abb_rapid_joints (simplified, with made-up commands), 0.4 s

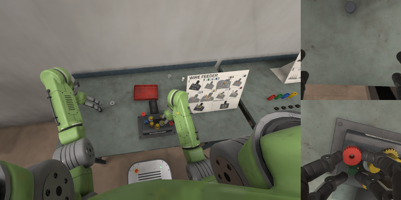R joints -5 -40 61 89 124 142 25, 366 -172 124, 0 0 -100, -25 97 0, 21, tips 18 -16 145, 18 21 146, -18 13 147, -18 -13 147. L joints 16 -22 90 44 121 147 -165, 468 310 222, 0 0 -100, 0 -100 0, 126, tips 18 74 147, 18 -74 147, -18 -74 147, -18 74 147. Torso joints 841. Base. Head -8 58. Camera 101 -11 824, 52 -7 -85, -14 -99 0
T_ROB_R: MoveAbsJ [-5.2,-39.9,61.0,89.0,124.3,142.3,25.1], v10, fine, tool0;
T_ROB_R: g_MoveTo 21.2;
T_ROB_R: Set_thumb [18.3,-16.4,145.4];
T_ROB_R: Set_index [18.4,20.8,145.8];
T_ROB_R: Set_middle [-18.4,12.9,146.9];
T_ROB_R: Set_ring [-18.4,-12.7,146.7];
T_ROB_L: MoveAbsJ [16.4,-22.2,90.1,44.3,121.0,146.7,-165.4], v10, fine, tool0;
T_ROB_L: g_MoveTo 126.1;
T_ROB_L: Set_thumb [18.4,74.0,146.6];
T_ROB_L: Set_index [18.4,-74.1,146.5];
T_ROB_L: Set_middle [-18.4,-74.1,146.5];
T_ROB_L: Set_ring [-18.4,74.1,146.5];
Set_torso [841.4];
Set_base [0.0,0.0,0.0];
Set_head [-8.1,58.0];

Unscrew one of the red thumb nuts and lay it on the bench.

T_ROB_R: MoveAbsJ [-5.0,-40.3,61.5,89.0,124.2,142.6,23.9], v10, fine, tool0;
T_ROB_R: g_MoveTo 6.8;
T_ROB_R: Set_thumb [18.3,-3.3,139.7];
T_ROB_R: Set_index [18.4,12.2,143.7];
T_ROB_R: Set_middle [-18.4,12.2,146.8];
T_ROB_R: Set_ring [-18.4,-11.9,146.6];
T_ROB_L: MoveAbsJ [16.4,-22.4,90.1,44.4,121.0,146.7,-165.5], v10, fine, tool0;
Set_base [0.1,0.1,0.0];
Set_head [-8.2,57.8];
